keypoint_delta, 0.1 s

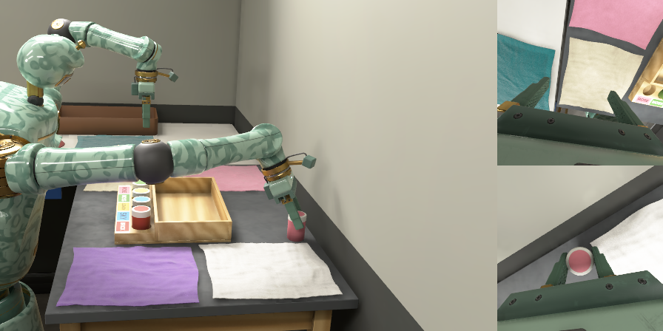R 155 534 1316, 45 89 -6, -13 0 -99, 43. L -295 415 1781, 0 100 0, 19 0 -98, 110. Base. Camera 585, 2 29 96, 100 -6 0

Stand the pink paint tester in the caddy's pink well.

R500500500498500495500500506 L500500500500500500500500500 B500500500
